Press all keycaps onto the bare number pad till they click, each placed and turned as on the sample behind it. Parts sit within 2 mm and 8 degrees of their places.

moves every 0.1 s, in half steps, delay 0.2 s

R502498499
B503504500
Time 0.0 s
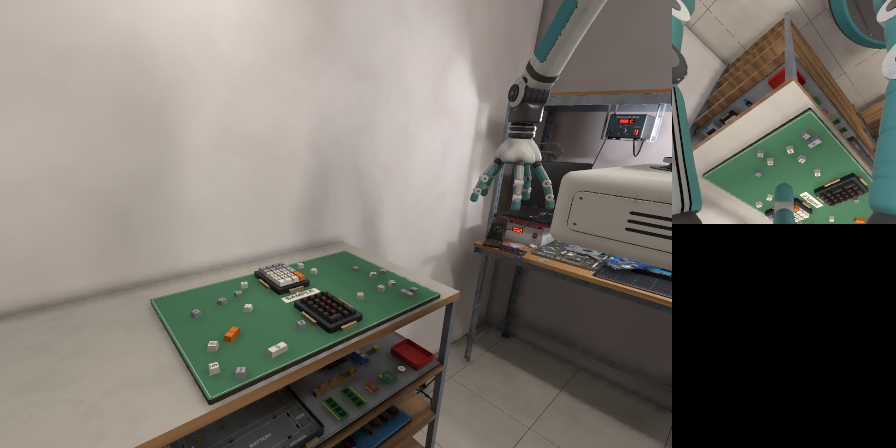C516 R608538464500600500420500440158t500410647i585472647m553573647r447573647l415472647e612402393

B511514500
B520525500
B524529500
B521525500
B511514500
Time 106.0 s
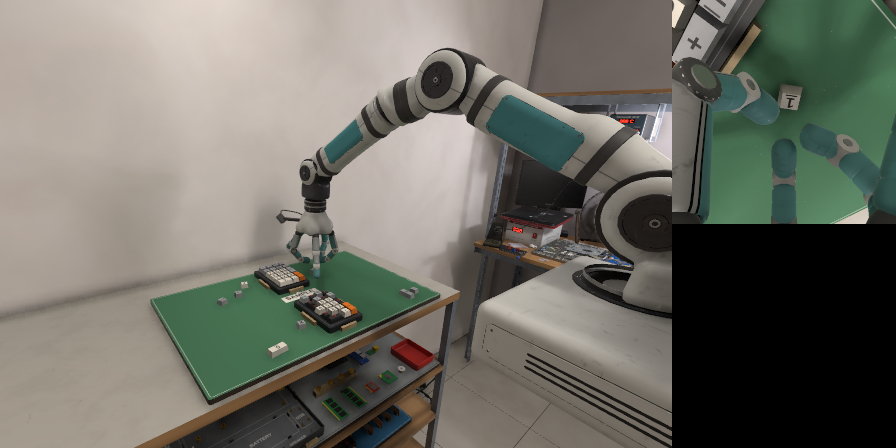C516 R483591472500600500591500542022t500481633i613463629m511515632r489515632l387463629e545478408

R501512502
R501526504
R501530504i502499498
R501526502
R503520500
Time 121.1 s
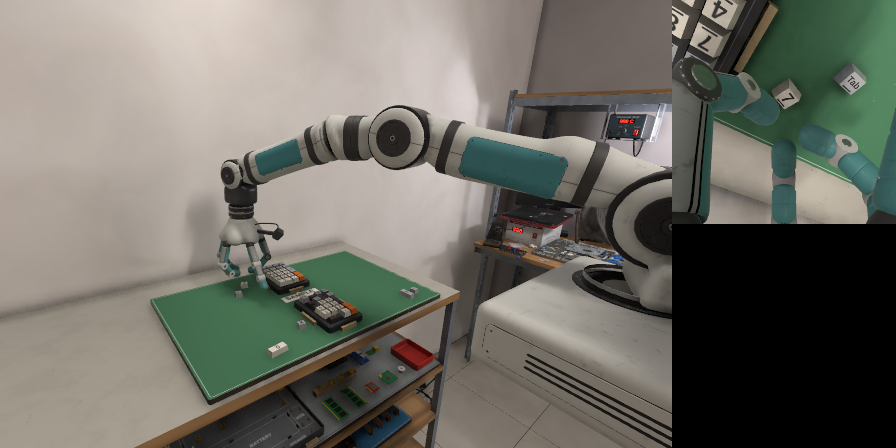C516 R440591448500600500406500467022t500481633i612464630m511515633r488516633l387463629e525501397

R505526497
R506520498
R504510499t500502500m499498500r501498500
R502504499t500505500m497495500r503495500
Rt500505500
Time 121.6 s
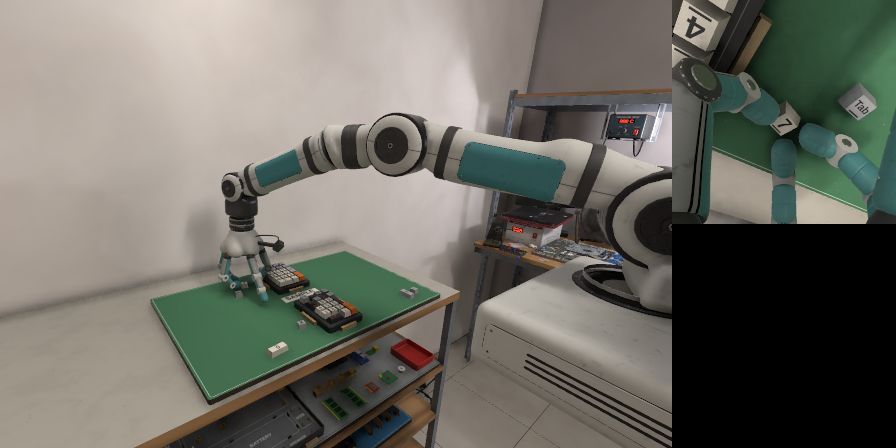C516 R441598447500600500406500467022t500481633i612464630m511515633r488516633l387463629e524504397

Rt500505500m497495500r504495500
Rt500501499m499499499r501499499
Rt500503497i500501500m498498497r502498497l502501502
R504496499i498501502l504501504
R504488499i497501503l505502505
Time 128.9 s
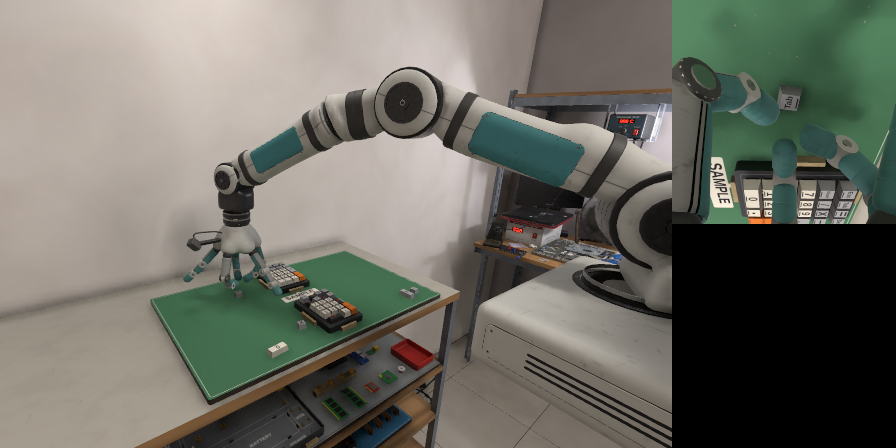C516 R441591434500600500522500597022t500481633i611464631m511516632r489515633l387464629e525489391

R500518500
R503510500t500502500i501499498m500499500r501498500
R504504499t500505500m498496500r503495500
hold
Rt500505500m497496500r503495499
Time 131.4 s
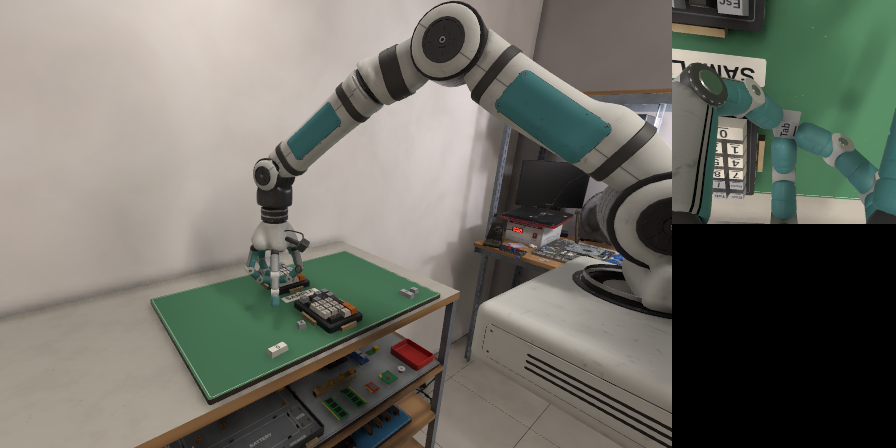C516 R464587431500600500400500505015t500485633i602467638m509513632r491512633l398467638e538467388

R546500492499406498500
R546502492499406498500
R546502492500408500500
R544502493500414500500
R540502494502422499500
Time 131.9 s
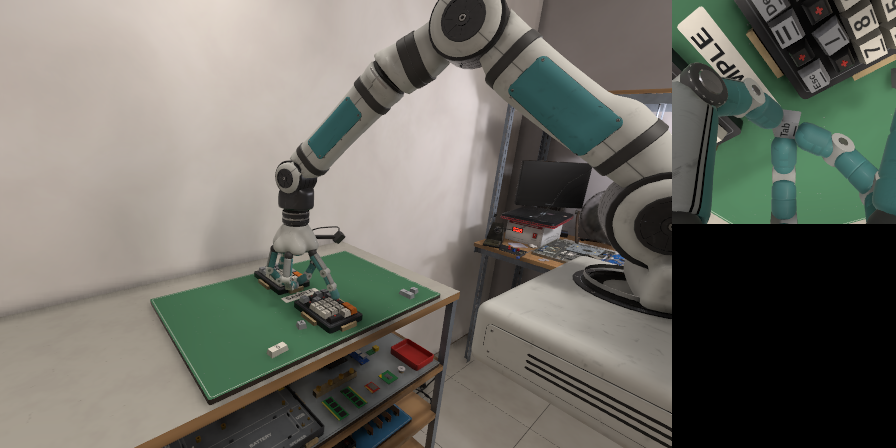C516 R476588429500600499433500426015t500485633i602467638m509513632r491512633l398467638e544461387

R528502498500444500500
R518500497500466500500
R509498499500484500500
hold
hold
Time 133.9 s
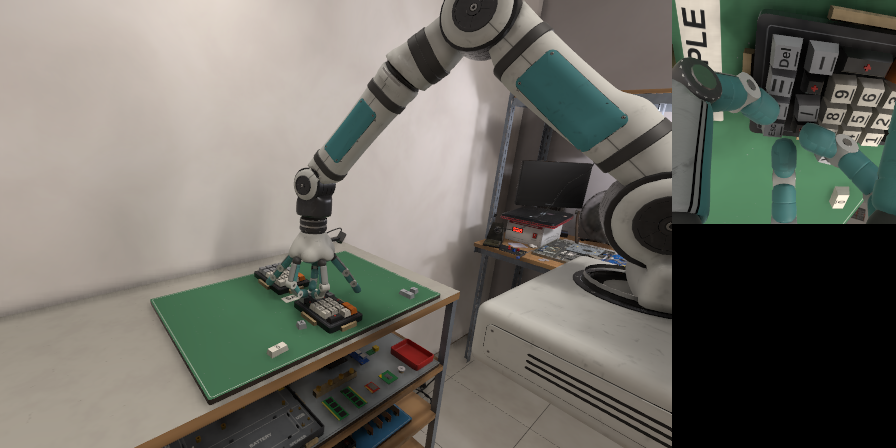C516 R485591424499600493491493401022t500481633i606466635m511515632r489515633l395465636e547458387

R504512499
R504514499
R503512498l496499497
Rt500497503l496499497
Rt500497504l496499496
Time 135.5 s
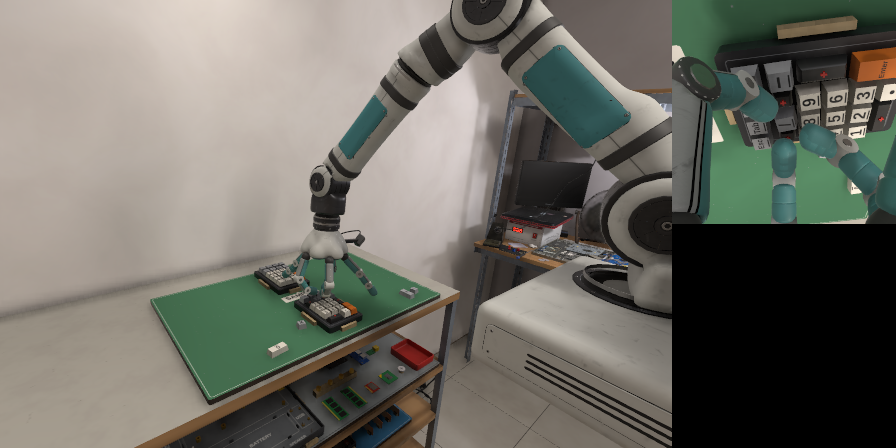C516 R491590425496599490465489407023t500480634i612463629m511515632r489515633l389464631e552455388

R575494530502590496500
R574496528502592496500
R577496529502592496500
R577498529499592496500
R575500530499590496500
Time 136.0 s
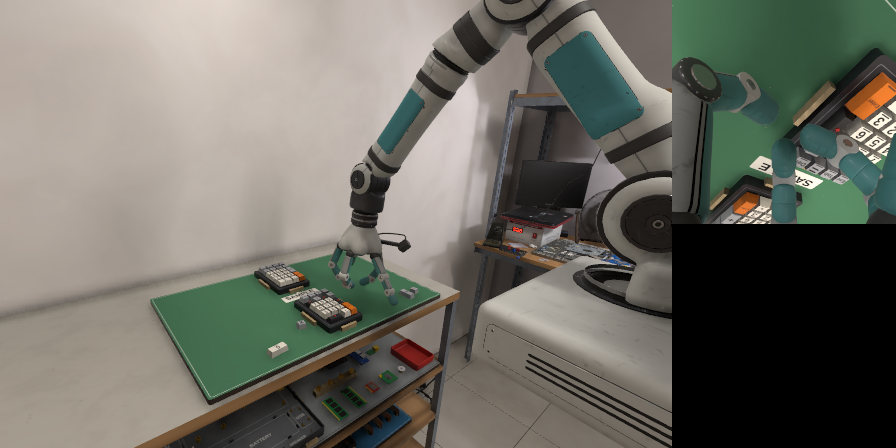C516 R510588433493600497407492464022t500481633i613463629m511516633r489515633l389464631e564448388

R575502530499590496500
R575502530499592496500
R576504527497592495500
R574506528498590497500
R571506528498584497500
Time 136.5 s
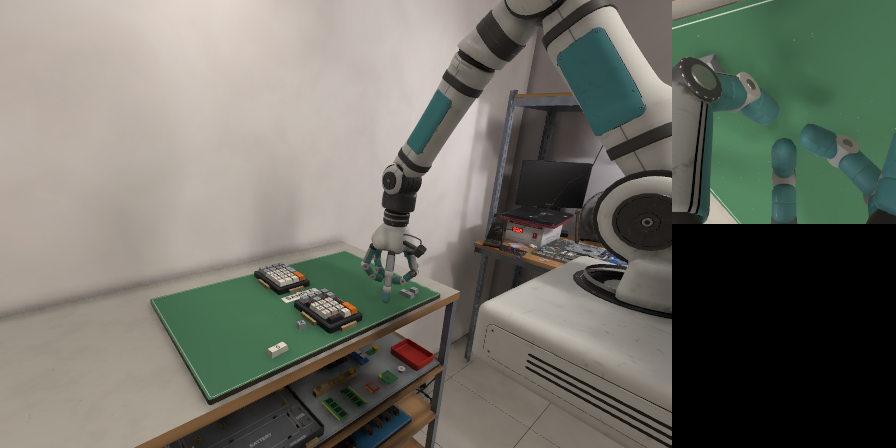C516 R531589441496600502412496548022t500481633i613463629m511516633r489515633l389464631e572446391

R563506524498574497500
R544504518499554498500
R527502510499534498500
R512500504500516500500
R506498501500504500500
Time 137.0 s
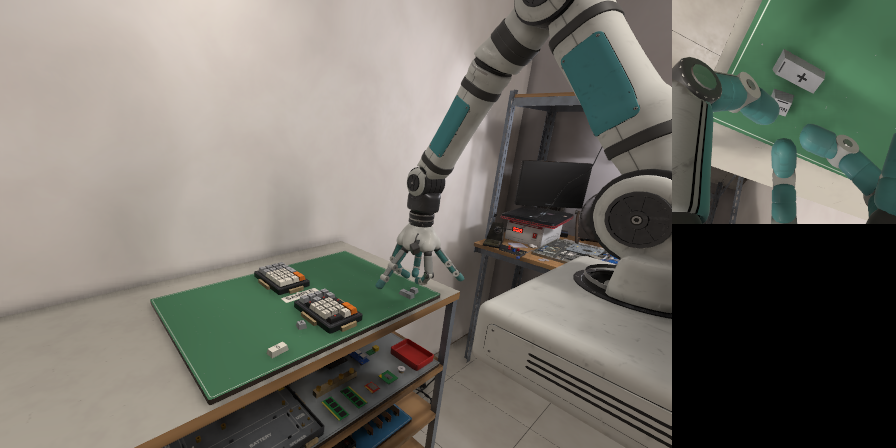C516 R550591449500600500474500597022t500481633i613463629m511516633r489515633l389464631e578446395

hold
hold
R499514498500502500500
R496528498
R496532498500502500500
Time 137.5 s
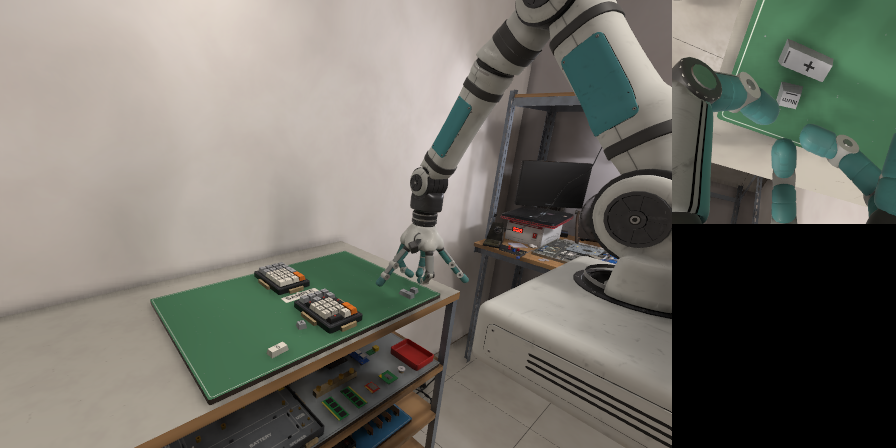C516 R551591450500600500481500598022t500481633i613463629m511516633r489515633l389464631e578446395

R499528498
R502518499
R502510499t500502500m499499500r501498500
R502504499t500505500m497496500r503496500
Rt500505500r503496500
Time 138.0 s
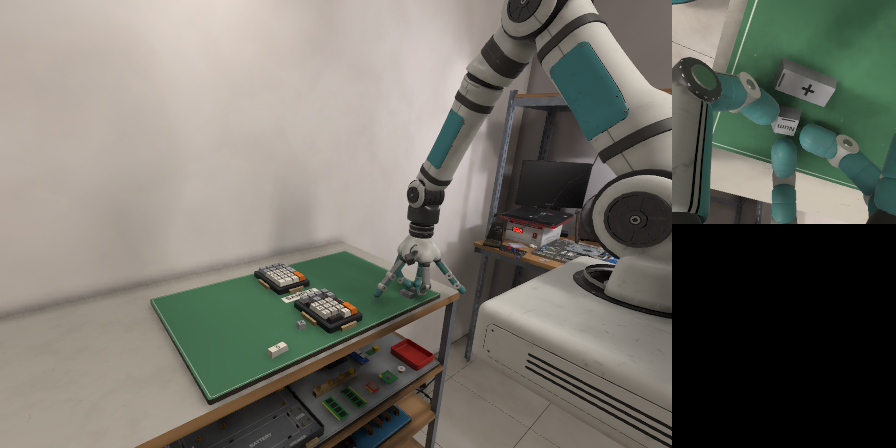C516 R550598450500600500482500598022t500481633i613463629m511516633r489515633l389464631e575450400

Rt500505500m497496500r503496500
Rm497496500r503495500
Rt500502498i498500501m499499499r502498498l499500499
R502498499t500503497i496501504m499498498l502500501
R502492499i494502505l503501502
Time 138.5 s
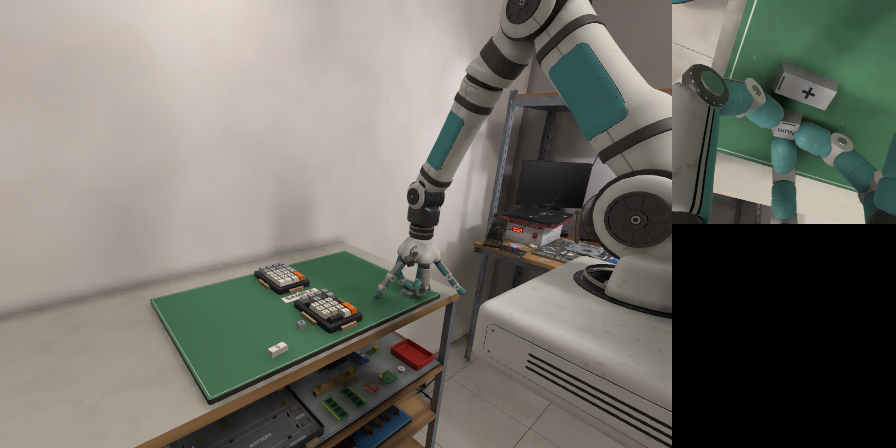C516 R550599450500600500482500598014t500485634i613463629m509513634r491512634l389464631e575450400

R499482498i494502505m499499498l502501502
R488466494500492500500i497501503l501500500
R472452485500482500500
R444454473500464500500
R418466460500448500500t500502498i502500498l504501503
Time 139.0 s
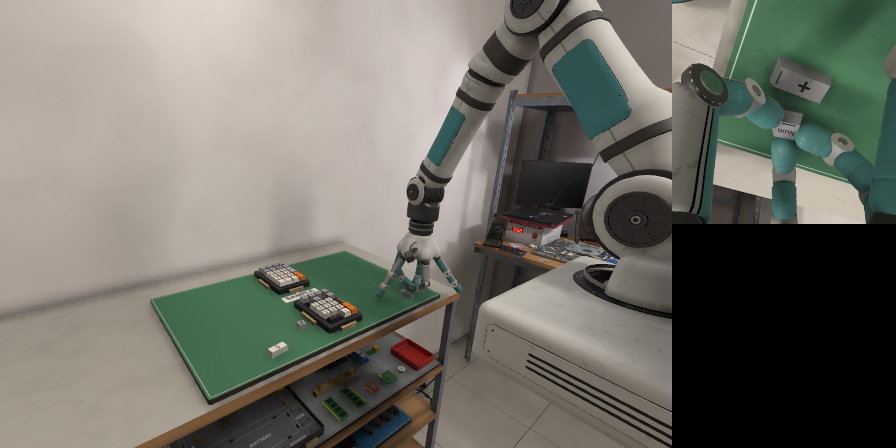C516 R550596449500600500482500598015t500485633i604466636m509513633r491512633l394466636e576448398

R400480453500438500500
R391488450498434501500
R389494447498430501500
R389498447498430501500
R390502448500430503500
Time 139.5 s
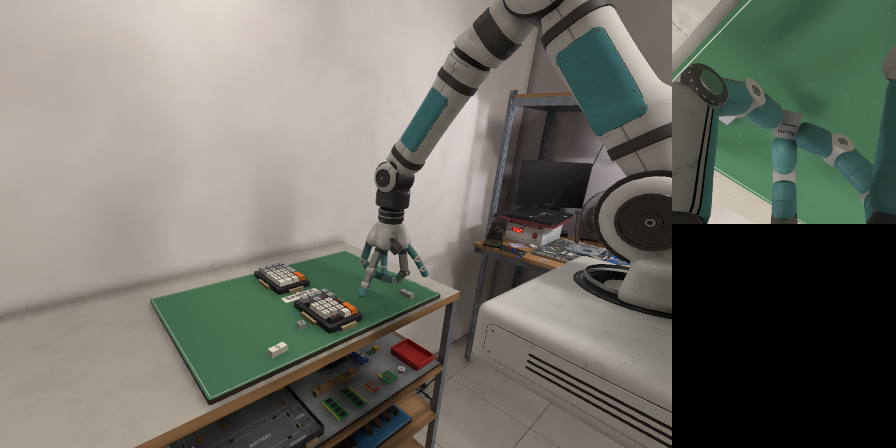C516 R529587440501600500442500581015t500485633i603467637m509513633r491513633l397466637e568446389

R391506450500430503500
R398506452498436501500
R410506456500444500500
R434506469500458503500
R462504481500474503500
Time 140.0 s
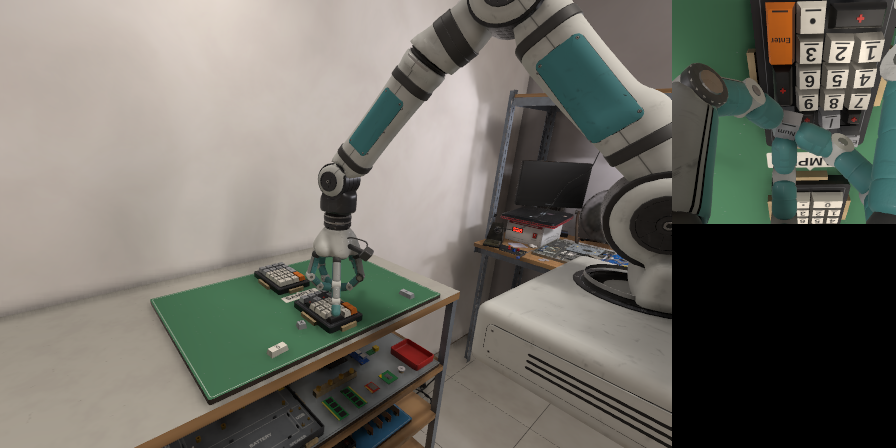C516 R496588425501600500403501523015t500485633i602467638m509513633r491512633l398467638e553452384

R485500493
hold
hold
hold
R503506500500498500500
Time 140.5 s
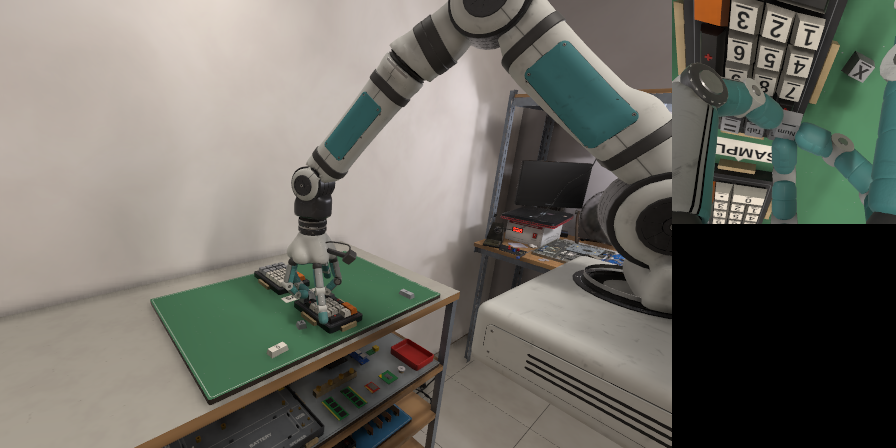C516 R485589420500600500400500501015t500485633i602467638m509513633r491512633l398467638e548455383

R503512500500496500500t500502499i504499497r501498498
R503514500t500501500i501499499m500499500r500499500
R504512499t500499500i501500500m500501500r500501500
R504506499m501501500
R503502500t500498500r499501500
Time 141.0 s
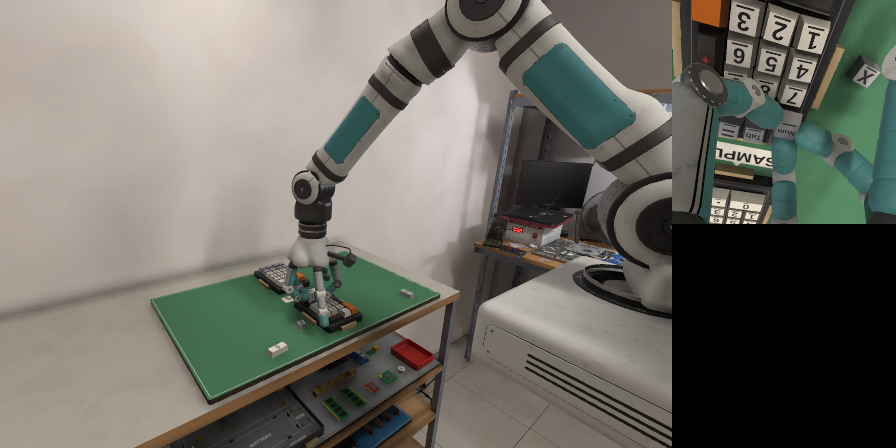C516 R485592420500600500400500499015t500485633i603467638m509513633r491512633l398467638e547456384

Rt500498500i501500500m501501500r499502500
R502498499t500496500i498500501m502503500r497503500
R499494498500498503500i498500501m501502500r497504501
R494488499499498506500t500497500i499500500
R484488499500500514500t500499500i506498495r499501500l496499497
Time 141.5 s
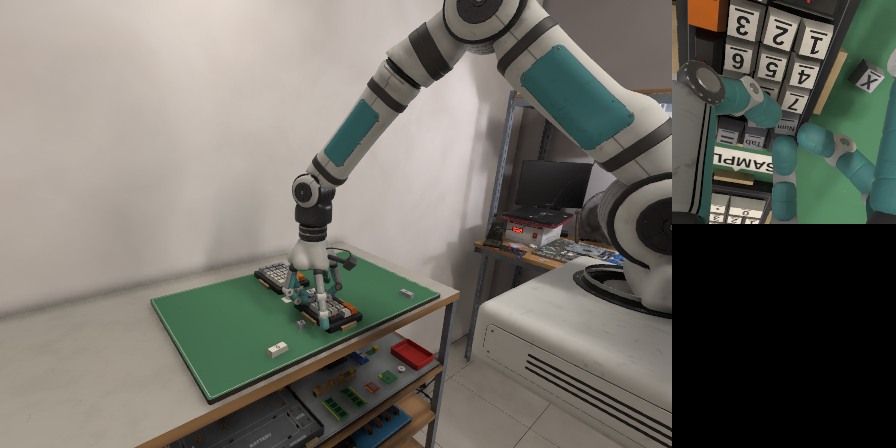C516 R485593420500600500400500499018t500483633i603467638m510514633r491514633l398467638e546457384

R474494499501500522500i511496491l493498494
R482502498499500516500t500501500i510497492l491497493
R496508501l493498494
R501512502i511496490l495499496
R502514499501500502500
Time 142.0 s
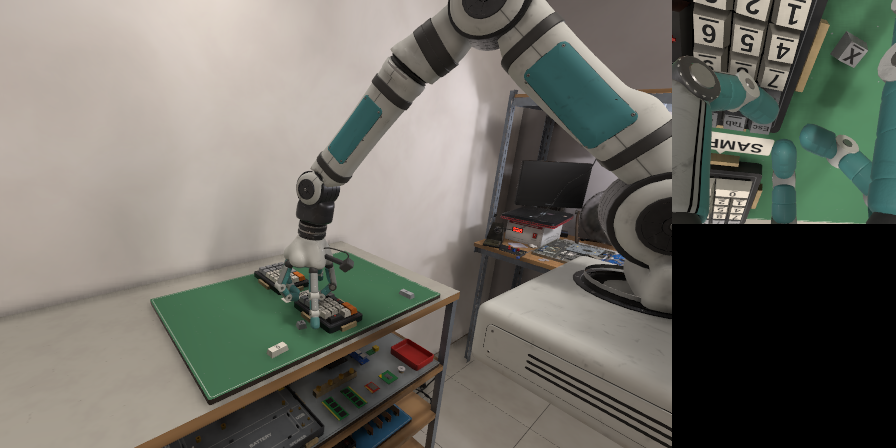C516 R480592420489599500401489499023t500480633i602467639m511516633r488516633l393465634e548455384

R502512499
Rt500497504l497499497
R502508499i504499497
Rt500496505i504499496
R502506499t500495506l497499497
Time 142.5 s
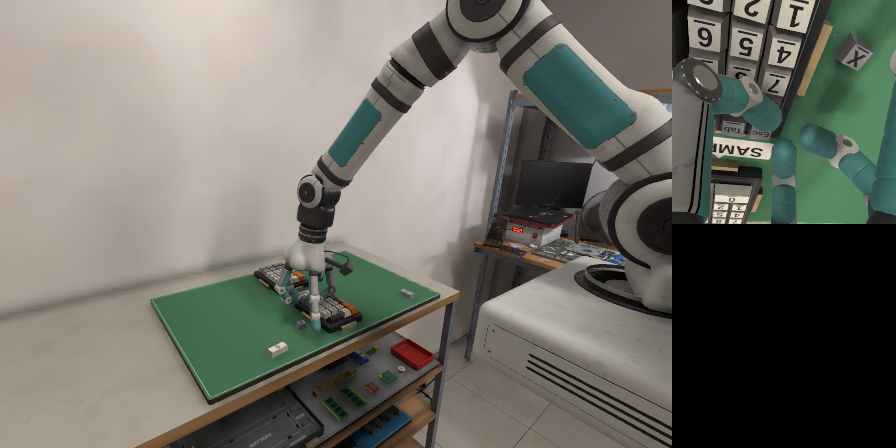C516 R480593420488599500401488499021t500484629i608465633m511516633r488516633l390465632e547456384

R502494499
R504482499t500494507
R517482503500496500500
R533486511500490500500t500499501
R559490522500482497500t500502497i501500500
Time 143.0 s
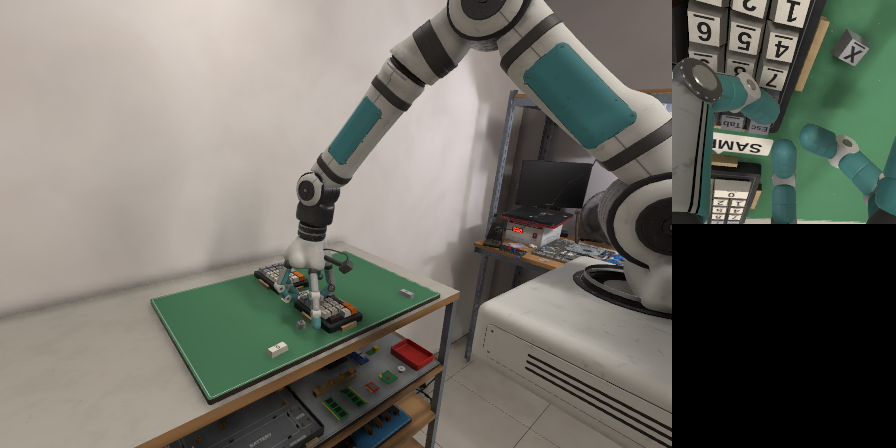C516 R480592420488599500401488499024t500480635i612464630m511516633r488516633l390464631e548455384

R582490533499474496500t500503497l497499497
R599488540501468494500t500502497
R609490543503464493500
R612494543503464493500t500501499
R612498543503464493500
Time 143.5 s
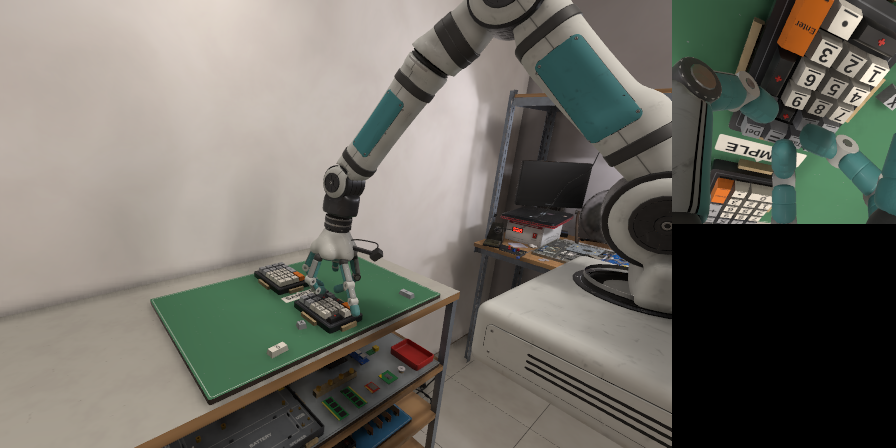C516 R497589427491600498403491479023t500480633i613463629m511516633r488516633l389464631e557450386

R612502543503464493500
R612506543503464493500
R604508539503466493500
R591508536504470495500
R567506526504478495500
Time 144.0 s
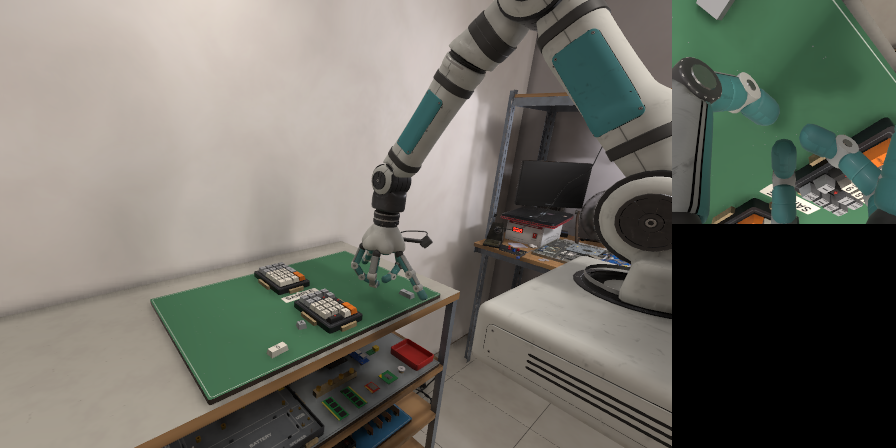C516 R528589439496600498415496447023t500481632i613464629m511516633r488516633l389464631e569446390

R543504516502486496500
R519502506
R506500501502500499500
hold
hold
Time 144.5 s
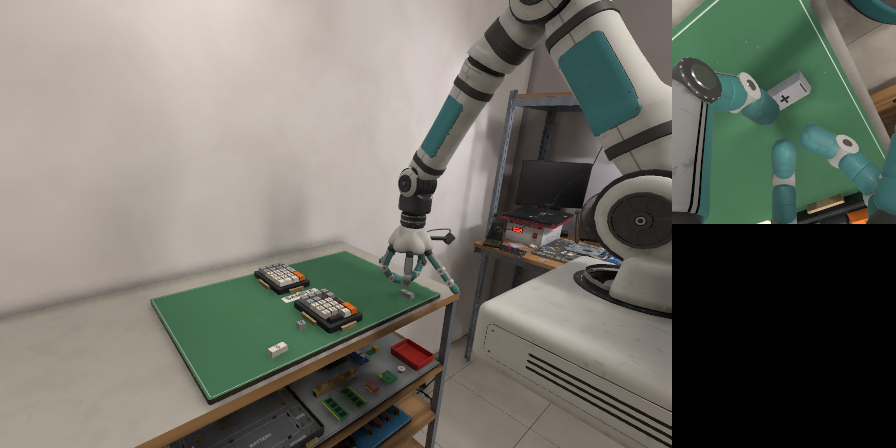C516 R543591445500600499426499433023t500481632i613464629m511516633r488516633l389464631e575446393

R503512498
R505526494
R505530494
R503528498
R503520498
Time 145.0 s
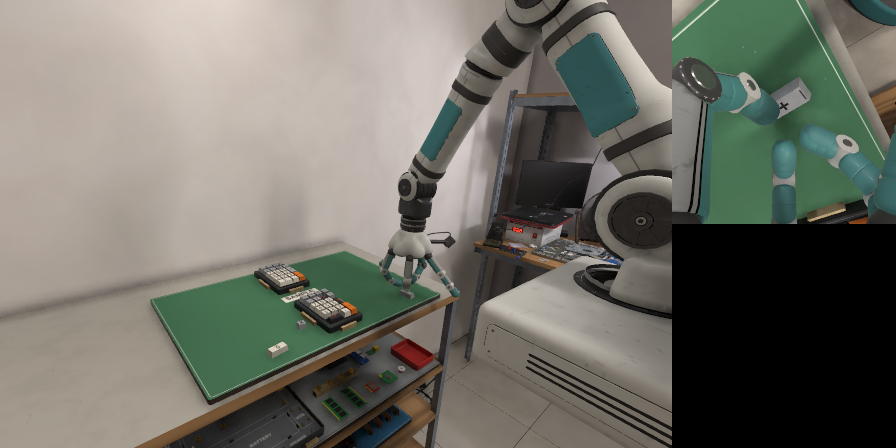C516 R544594445500600500425500433023t500481632i613464629m511516633r488516633l389464631e574447395

R502510499
R502504499
hold
hold
Rt500501500m499498500r501498500l499499498
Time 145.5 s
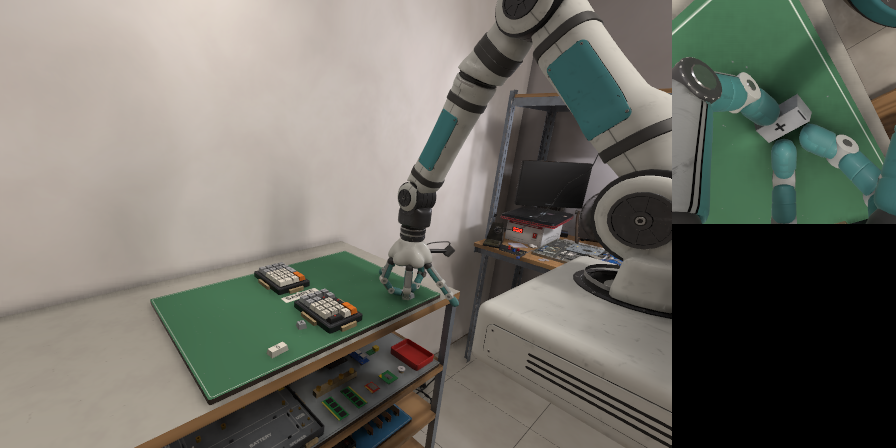C516 R544599444500600500425500433023t500481632i613464629m511516633r488516633l389464631e572450398

Rt500505500m497496500r503496500
Rm497496500r503496500
Rt500505500m497496500r503496500
Rt500500499m500499499r501499499
Rt500502498i498500502m499498498r501498498l497499498
Ri496501503l499500499
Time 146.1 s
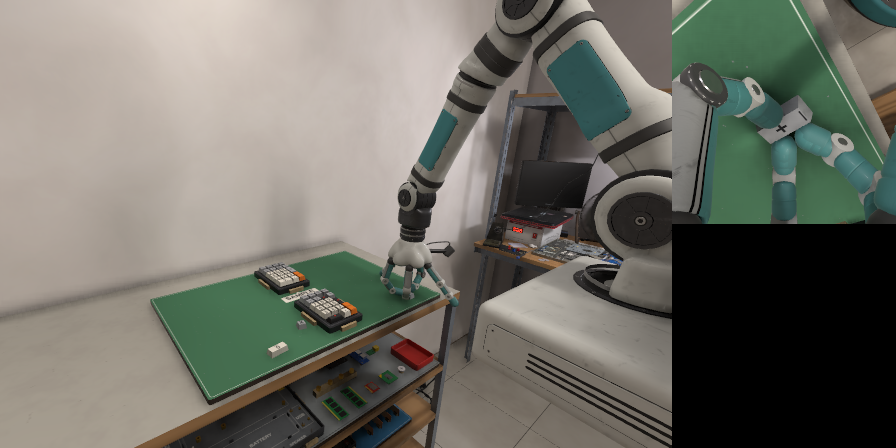C516 R544599444500600500425500433016t500485633i613464629m509513634r491513634l391464633e572450398

R503492500t500503498i496501504m499497498r501497498l501500500
R502480499t500503499i496501504l503501502
R493464493i494502504l505502504
R476452487i497501503l505502504
R452456478
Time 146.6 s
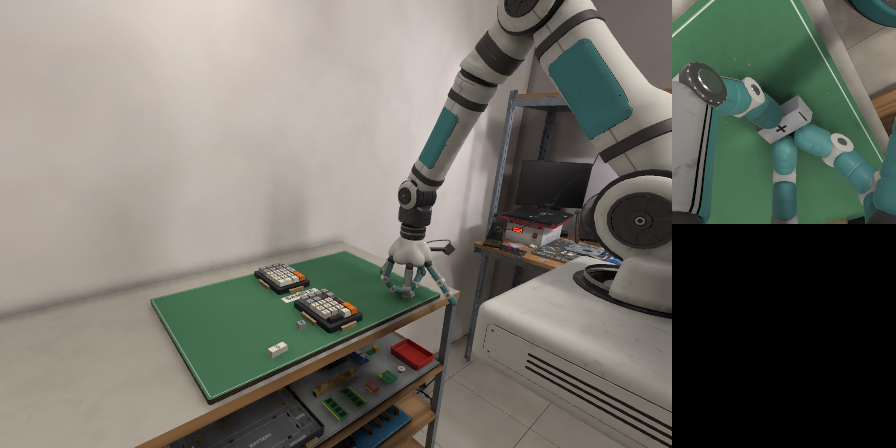C516 R544597444500600500425500433015t500485633i609464633m509513633r491513633l392465633e573449397

R432468467500502500500t500503498l503501503
R417482459
R409490454500502500500
R408496453l498499498
R410502453498502501500
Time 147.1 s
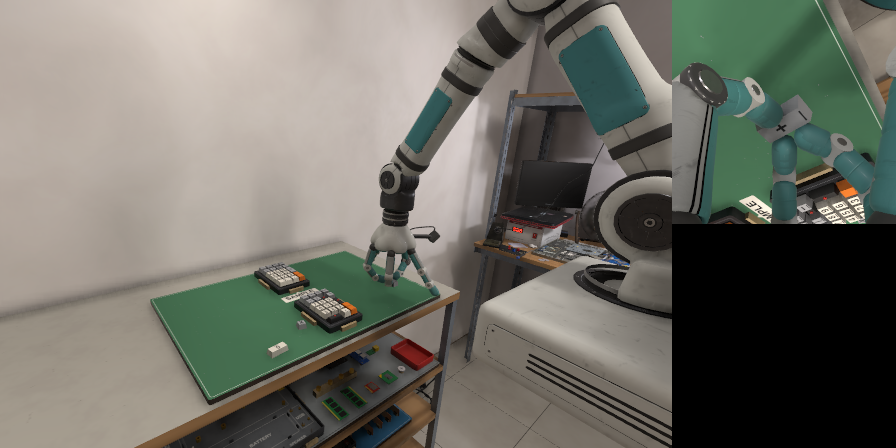C516 R531588438500600500425500434015t500485633i604466637m509513633r491513633l396466637e569445388

R416506457500504503500
R425506463
R447504474
R470502485
R487500492
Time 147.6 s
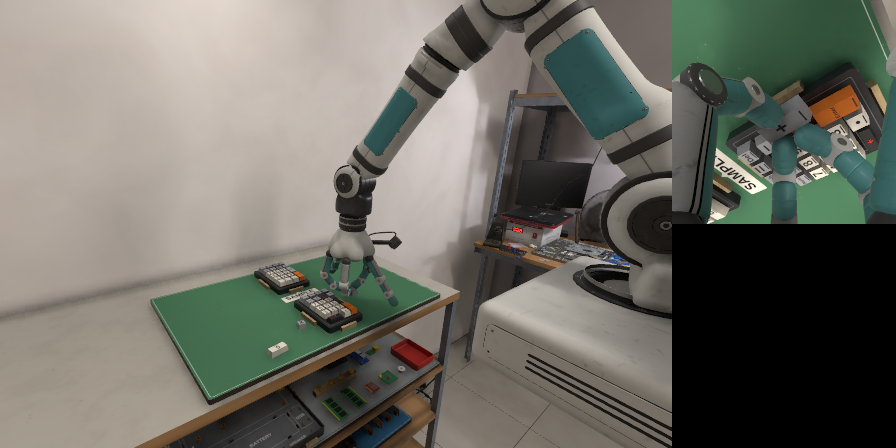C516 R504588425500600501423501436015t500485633i605466636m509513633r491513633l398467639e558449384

hold
hold
Rm500497499r500497499l495499496
R503500500
R501506502500502500500
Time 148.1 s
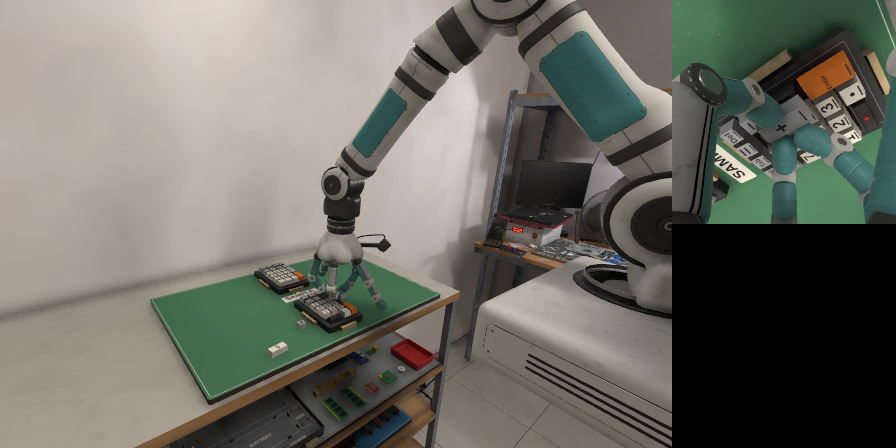C516 R500589423500600500423500436015t500485633i605466636m509513633r491513633l398467639e555450384

R501514502m500498499r500498499l497499498
R503514500t500501499i501500500m500499499r500499499l499500500
R503512500t500499500m500501500r500501500l501500500
R503506500m501501500r499501500
Rt500498500i500499500
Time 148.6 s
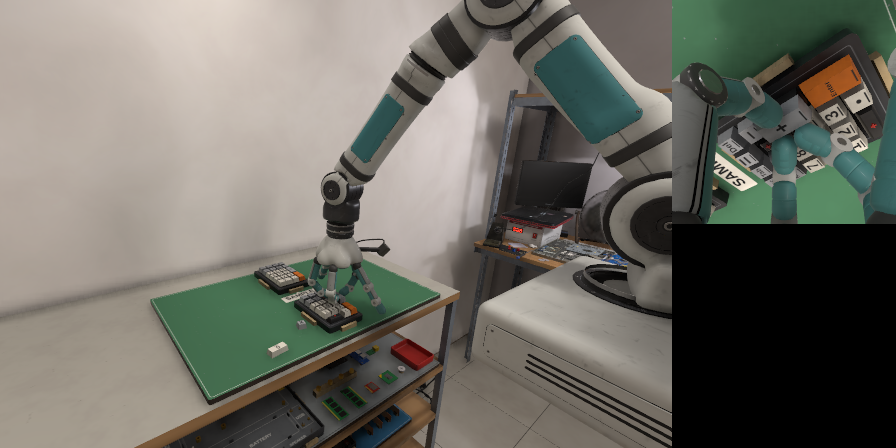C516 R500592423500600500423500437015t500485633i605466636m509513633r491513633l396466637e554451385

Rt500498500i498500501m501502500r499502500
Rt500497500i498500501m502503500r498503500
R500494497498500501500i500501500
R498490494496500505500i499501501
R492490489491500511500i503499498r499500500l491497493
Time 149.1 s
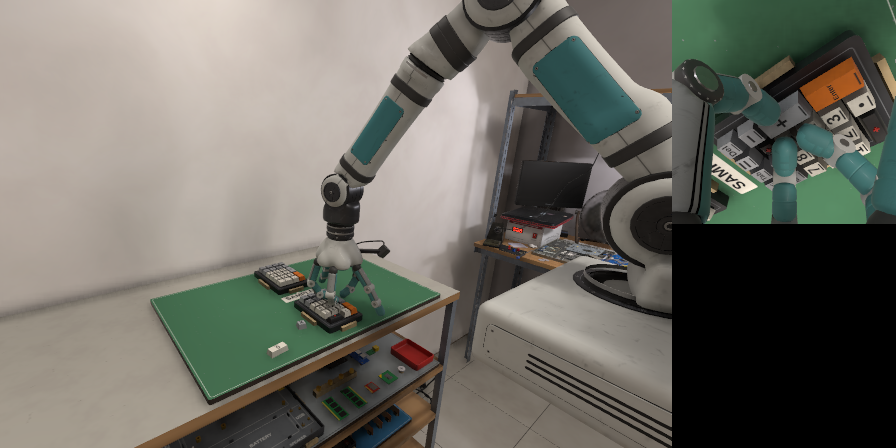C516 R500593423500600500423500437020t500482633i603466637m510515633r490515633l402468642e554452385

R487494485487500516500i506498495l492498494
R491500491489500513500i508497493m500499500l487496490
R498508497i507498494
R502512499l492497494
R502514499l496499496
